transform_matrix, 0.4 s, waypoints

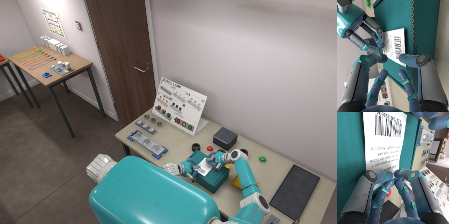R 536 24 94, 1 77 -64, 72 44 54, 8, tips 0 -9 121, 12 0 123, 0 13 123, -7 0 121. L 435 62 118, 78 -29 -56, -62 -53 -58, 32, tips 0 23 123, 22 0 123, 0 -22 123, -22 0 123. Base. Camera -286 -325 1237, 61 46 -65, 55 -83 -7
right matrix: -0.695 0.719 0.012 0.536 0.466 0.438 0.769 0.024 0.548 0.540 -0.640 0.094; gripper: 0.008; thumb: 0.000 -0.009 0.121; index: 0.012 0.000 0.123; middle: 0.000 0.013 0.123; ring: -0.007 0.000 0.121
left matrix: 0.135 -0.617 0.775 0.435 -0.797 -0.532 -0.285 0.062 0.589 -0.580 -0.563 0.118; gripper: 0.032; thumb: 0.000 0.023 0.123; index: 0.022 0.000 0.123; middle: 0.000 -0.022 0.123; ring: -0.022 0.000 0.123
base: 0.000 0.000 0.000

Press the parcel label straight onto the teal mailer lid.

right matrix: -0.693 0.721 0.011 0.536 0.468 0.438 0.767 0.024 0.548 0.537 -0.641 0.091; gripper: 0.016; thumb: 0.000 -0.017 0.125; ring: -0.020 0.000 0.125
left matrix: 0.132 -0.654 0.745 0.438 -0.812 -0.502 -0.297 0.068 0.568 -0.566 -0.597 0.118; gripper: 0.040; thumb: 0.000 0.027 0.123; index: 0.026 0.000 0.123; middle: 0.000 -0.027 0.123; ring: -0.026 0.000 0.123
